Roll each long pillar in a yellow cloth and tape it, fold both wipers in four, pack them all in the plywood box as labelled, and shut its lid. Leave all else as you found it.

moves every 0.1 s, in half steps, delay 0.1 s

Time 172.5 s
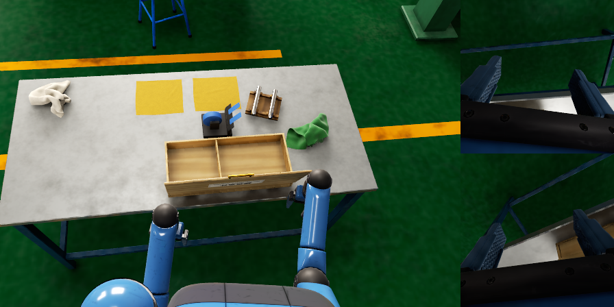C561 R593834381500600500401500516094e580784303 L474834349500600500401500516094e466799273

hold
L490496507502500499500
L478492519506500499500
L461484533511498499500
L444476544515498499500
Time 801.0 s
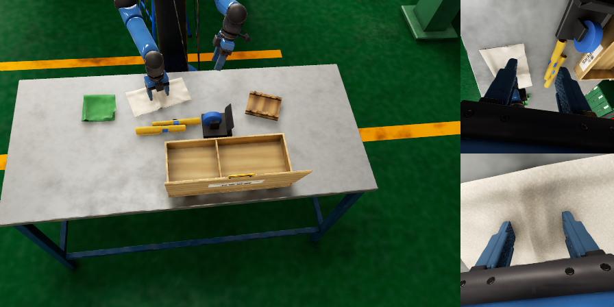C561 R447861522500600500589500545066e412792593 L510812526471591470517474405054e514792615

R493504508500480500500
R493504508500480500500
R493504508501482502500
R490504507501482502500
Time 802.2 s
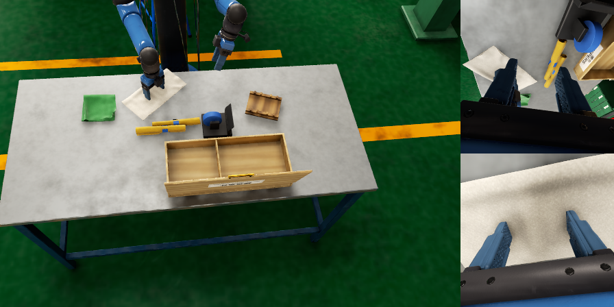C561 R442861526500600500562500579076e409792598 L510812527471591470517474405054e514792615

R485504506502480499500
R485504506500480500500
R484504504500482500500
R486504503501482502500
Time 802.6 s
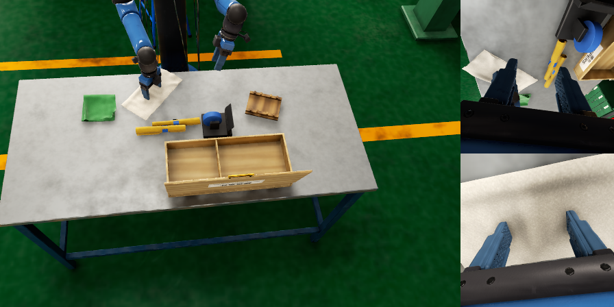C561 R440861527500600500550500587076e408792600 L510812526471591470517474405054e514792615

R486504503501482502500
R487504500500480500500
R487504500500480500500
R485504501500482500500
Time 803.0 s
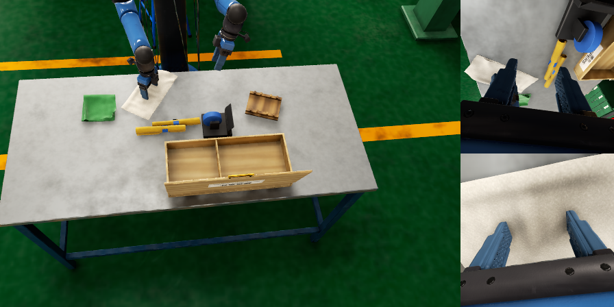C561 R437861527500600500537500593076e408793601 L510812527471591470517474405054e514792615

R484504500500482500500
R484504500501480502500
R484504500501480502500
R484504500500482500500
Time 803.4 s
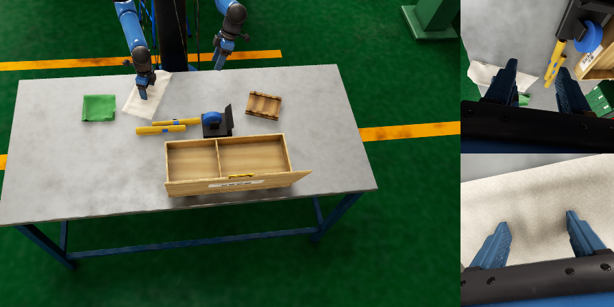C561 R434861527500600500523500597076e408793602 L510812527471591470517474405054e514792615

R483504498500482500500
R483504498500480500500
R483504498500480500500
R482504496501482502500
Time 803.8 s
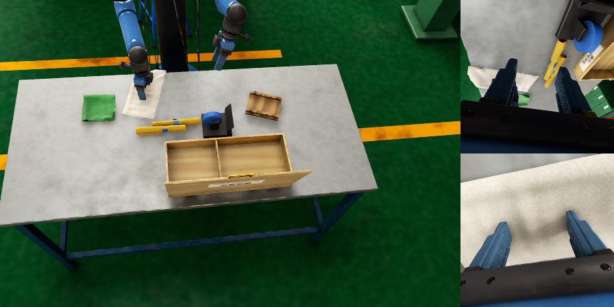C561 R431861526500600500508500600076e407793602 L510812527471591470517474405054e514792615

R482504496501482502500
R484502495500480500500
R484504495500482500500
R485504494500486500500
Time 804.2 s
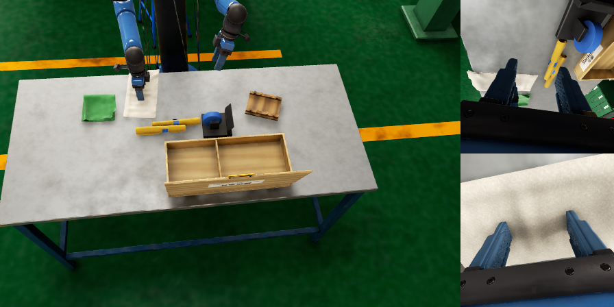C561 R427861526500600500494500600076e407793602 L510812526471591470517474405054e514792615

R488502495500490500500
R492502498500494500500
hold
hold
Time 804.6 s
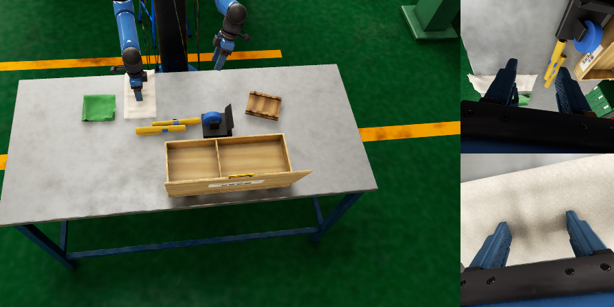C561 R426861525501600500487500599076e407793602 L510812526471591470517474405054e514792615

hold
R498484501501500502497
R497468504498500501490
R497458511488500499492
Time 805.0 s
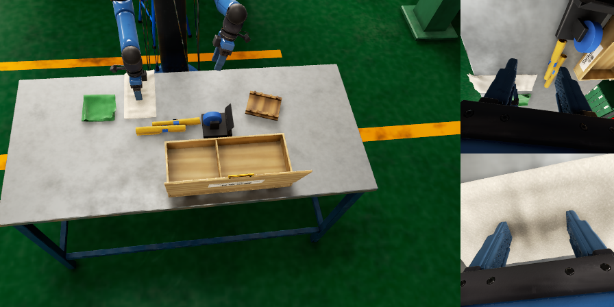C561 R425858525500600500487500599076e407793603 L510812526471591470517474405054e514792615

R496454522477500499486
R497458536471500497500
R494468549469500497492
R493482554468500495500
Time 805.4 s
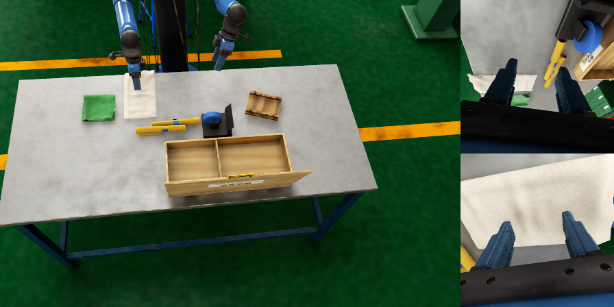C561 R424849532502598480487520597058e402791621 L510812526471591470517474405054e514792615

R494494556470500496495
R493500558470500496500
R492500561469500497496
R491500559469500497500
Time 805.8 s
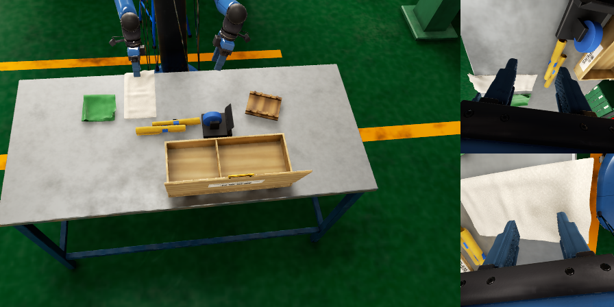C561 R423848545505591458488542590049e391782644 L510812526470591470517474405054e514792615

R493502554470500496497
R494510544473500496500
R494518535476500497500
R495522528480498497500
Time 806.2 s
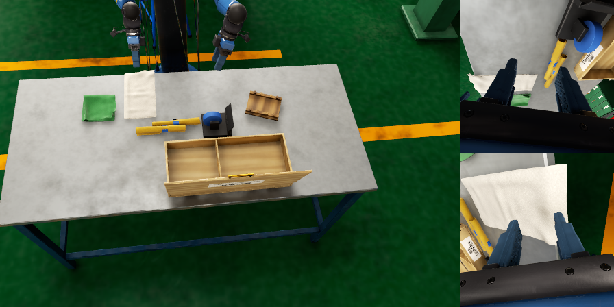C561 R421850556507580440489560579046e373773650 L510811527471591470517474405054e514792615

R499524519482500496500
R499526512485500497500
R499526507486500499497
R498526505486502499500
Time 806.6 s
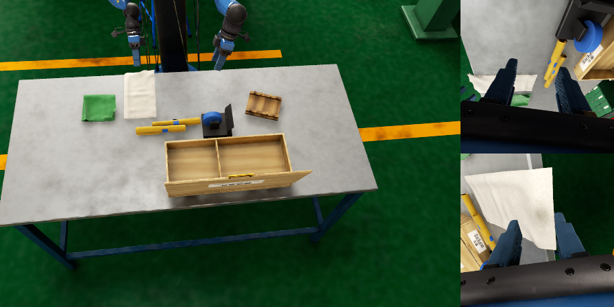C561 R421856559509572431490569571046e357772634 L510812526471591470517474405054e514792615

R501528502483502498500
R501526497485500497500
R503514496
hold
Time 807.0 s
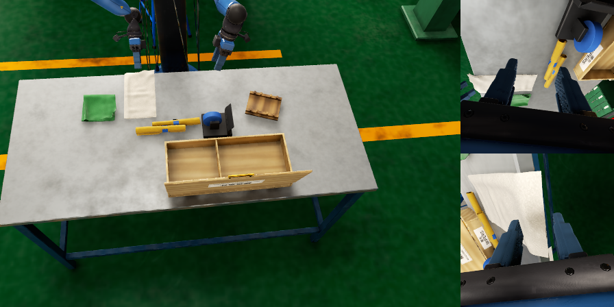C561 R421861558510564424491576564043e352774615 L510812526471591470517474405054e514792615

hold
hold
hold
hold
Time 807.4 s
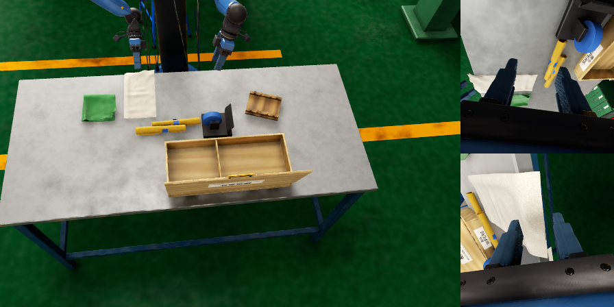C561 R421861559510565424491576564043e353774615 L510811527471591470517474405054e514792615

hold
hold
R500500500
R500502500
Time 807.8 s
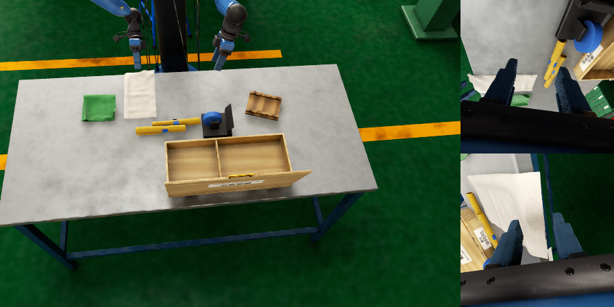C561 R421861558510565424491576564043e353774615 L510812526471591470517474405054e514792615

hold
hold
hold
R501508488500500500509
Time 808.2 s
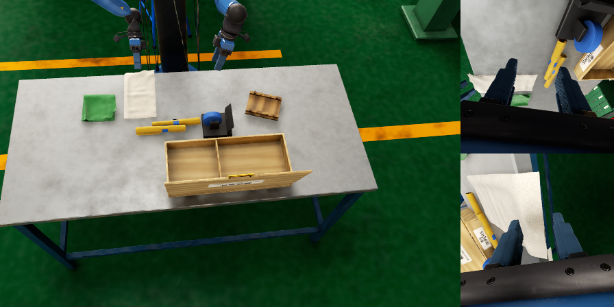C561 R421861559510565424491576564043e353774616 L510812526471591470517474405054e514792615

R504514478
R505514477
R505512477
R505508475
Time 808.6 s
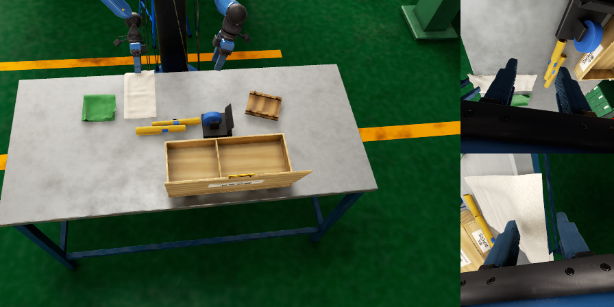C561 R422864553510565424491576564052e365777635 L510811527471591470517474405054e514792615

R503500476500500500492
R500496491
R498496505500500500483
R498496513
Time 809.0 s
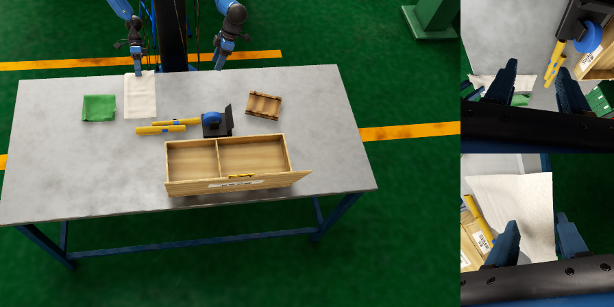C561 R422864551510565424491576564037e369778639 L510812526471591470517474405054e514792615

R499494514500500500490
R498492513
R498492508500500500497
R500494504
